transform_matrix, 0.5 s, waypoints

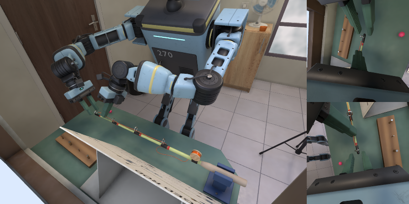R 573 -157 103, -1 45 -89, 100 2 0, 24. L 570 -85 110, 49 -27 -83, -86 0 -51, 0. Base. Camera 874 391 562, -64 -46 -61, -55 84 -5
right matrix: -0.016 1.000 -0.012 0.573 0.893 0.019 0.450 -0.157 0.450 -0.004 -0.893 0.103; gripper: 0.024
left matrix: -0.134 -0.859 0.494 0.570 -0.963 -0.005 -0.270 -0.085 0.234 -0.512 -0.826 0.110; gripper: 0.000
base: 0.000 0.000 0.000

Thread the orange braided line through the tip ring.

right matrix: -0.016 1.000 -0.011 0.573 0.891 0.019 0.454 -0.166 0.454 -0.003 -0.891 0.101
left matrix: -0.133 -0.858 0.496 0.570 -0.965 -0.003 -0.263 -0.085 0.227 -0.513 -0.828 0.109
